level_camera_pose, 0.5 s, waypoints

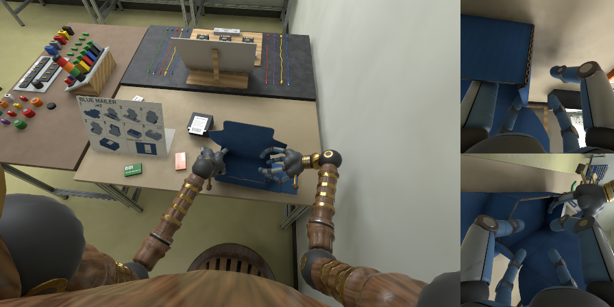R 168 909 458, -82 55 18, -28 -65 71, 74, tips 0 -47 179, 47 0 179, 0 47 179, -48 0 180. L -75 965 523, 10 80 59, -74 46 -50, 77, tips 0 47 179, 42 1 178, 3 -50 180, -47 0 179. Base. Camera 1020, 0 87 50, 100 0 0
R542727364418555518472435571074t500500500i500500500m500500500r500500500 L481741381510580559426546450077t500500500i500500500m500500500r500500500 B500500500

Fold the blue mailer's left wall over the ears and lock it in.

R542730364417553519473434570084t500489501m501500500r489493501 L481739381517584551432548445059i500507499m497509498r500499500
